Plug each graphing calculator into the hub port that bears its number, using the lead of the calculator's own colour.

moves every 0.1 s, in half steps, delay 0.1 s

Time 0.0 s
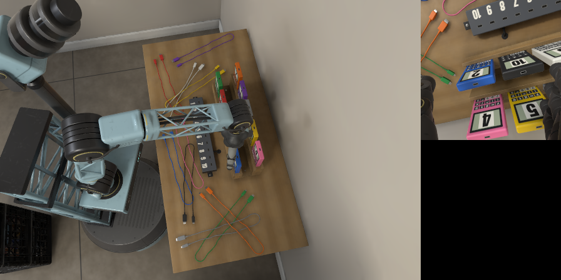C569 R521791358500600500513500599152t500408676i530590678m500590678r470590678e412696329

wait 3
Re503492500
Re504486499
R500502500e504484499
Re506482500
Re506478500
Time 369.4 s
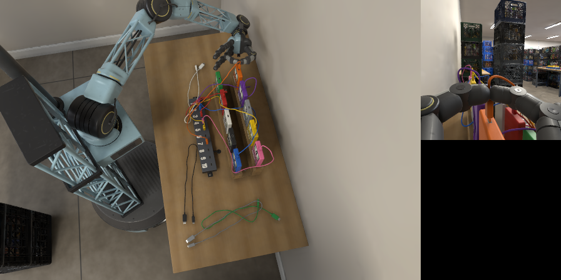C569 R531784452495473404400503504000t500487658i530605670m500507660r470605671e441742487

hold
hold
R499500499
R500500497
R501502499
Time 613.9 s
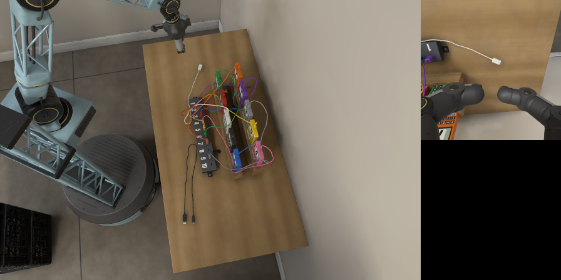C569 R467785479513599508490493599016t500479658i530624657m500519660r470625657e382647420

R508542523499438501500
R514558525499426501500
R516562521500426500500
R517566517503426500500
R521572516503428500500
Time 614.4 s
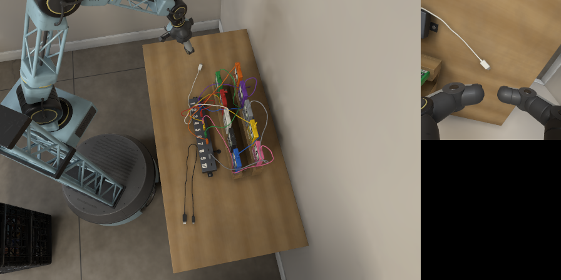C569 R469796483507599512443495582016t500479658i530624657m500519660r470625657e395654419

R527584510503432500500
R527592507501438499500
R530602501501452499500
R533604496500466500500
R528594492500484500500
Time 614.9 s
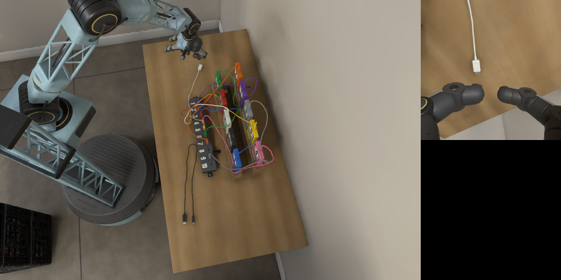C569 R477822486498599514406494532016t500479658i530624657m500519660r470625657e423675418

R524578490501496499500
R516556490
R511538492
R506518497
hold
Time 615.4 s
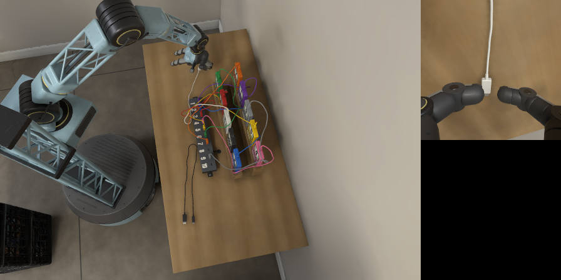C569 R482839483498599514404494528016t500479658i530624657m500519660r470625657e431684419

R500498500
hold
R500502500
R500520503
R501538504
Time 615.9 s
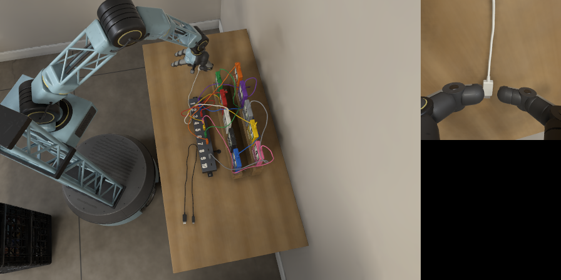C569 R483840483498599514404494528016t500479658i530624657m500519660r470625657e432685419

R500542503
R500536500
R500526500
R499522499
R499514499
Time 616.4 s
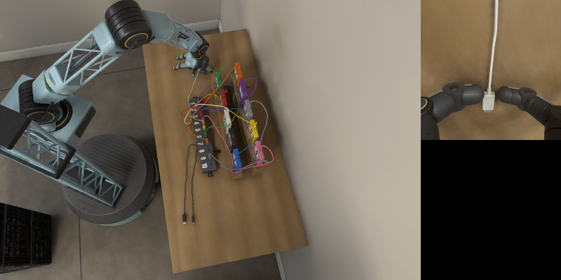C569 R483849484498599514404494528016t500479658i530624657m500519660r470625657e435691421

R499506499
R500504500
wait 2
Rt500500501m500499500
Rt500504501m500495500
hold
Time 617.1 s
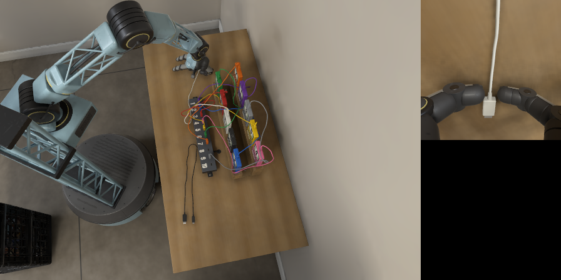C569 R483851484498599514404495528013t500481657i530624657m500517660r470625657e436692422

Rm500495500
Rt500503500m500495500
Rt500503500m500495500
Rt500503500m500495500
Rt500503501m500496500
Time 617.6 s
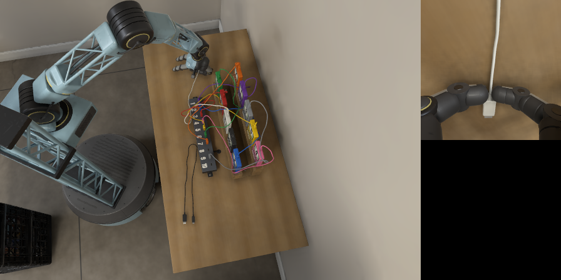C569 R483851484498599514404494528002t500485657i530624657m500510660r470625657e436692422

R499500501t500503501
R499494501501500501500t500504501m500497500
R499488501501500504500t500500499i500500501m500497499r500499501
R501480499503500508500t500503498i500495504m500493497r500494505
R503474497504498513500i500493506r500493506
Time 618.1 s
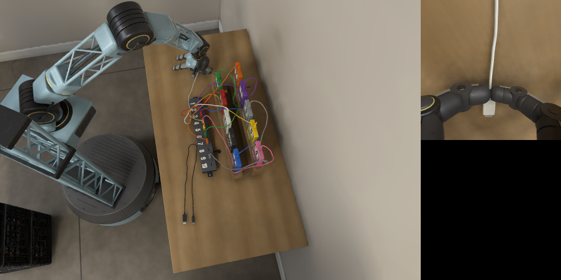C569 R483849484496599515404492528000t500487658i530625657m500508661r470624657e436692421

R503472500504498516500i500492507m500495497r500492506
R503474500504498516500t500503498i500497503r500492506
R500484500r500492506
R500494500i500499501r500492505
Ri500498501r500492505
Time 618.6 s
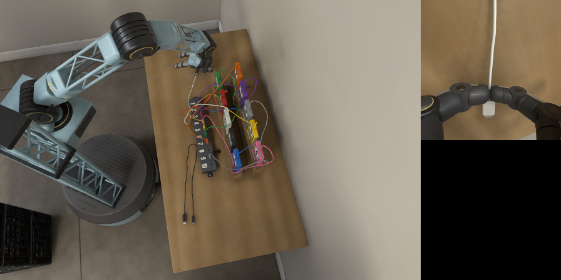C569 R483843484486597518405482526000t500487658i530614666m500507661r470612667e439693412

hold
R499496499i500498501
R489478492i500496502
R477452483i500495503
R463424472
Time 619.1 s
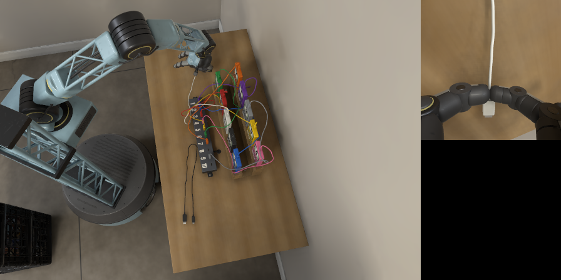C569 R481840483486597518405481526000t500487658i530609669m500507661r470605671e438691411

R453406465501502501500i500496502
R448402456500514503500i500497502r500499501
R443406455499528501500t500504498i500496502m500493496r500497502
R439416453499544501500i500494503r500494503e412412458
R438424452500556503500t500505497i500493503m500492495e414422445
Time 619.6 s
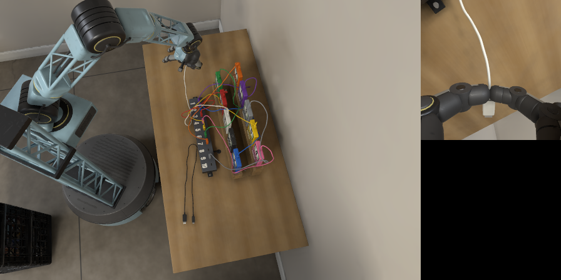C569 R468816472489597520410482540000t500487658i530604672m500507661r470604672e421669402

R441440449500566503500i500494503m500491495r500495503e409428460
R442456451499572501500t500506497i500495502r500495502e402432487
R442472456499574501500i500497502e404442506
R448482456499574501500i500498501r500497501e408452516
R455488455499574501500m500490494e415460523
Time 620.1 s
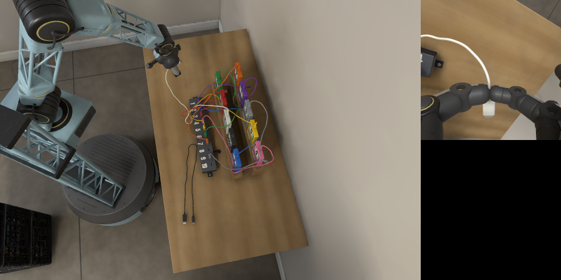C569 R452803460503597523454481587000t500487658i530596676m500507661r470595676e395649395

R459492456499574501500e421466525
R465496459500570500500
R472498460500564500500
R476498462499560501500
R479500465499556501500
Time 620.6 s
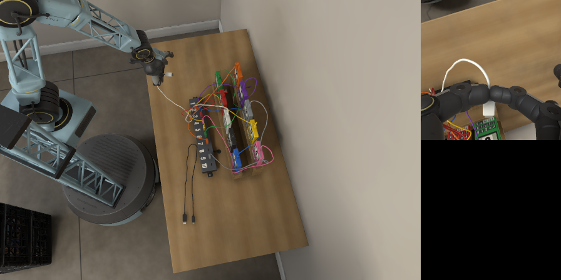C569 R443802448516597517517480597000t500487658i530595676m500507661r470595676e375641401

R483502466497554500500
R484502465497552500500
R486502463499552501500
R489504463500552500500
R489506460497556500500
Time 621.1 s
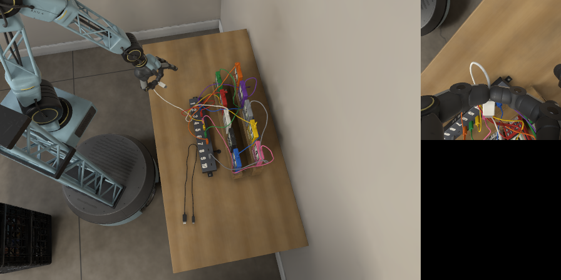C569 R438802438522597507562481576000t500487658i530595676m500507661r470595676e366639406

R489506458497558500500
R490508453497562500500
R492510446499568501500
R494512443499574501500
R497512441497578500500
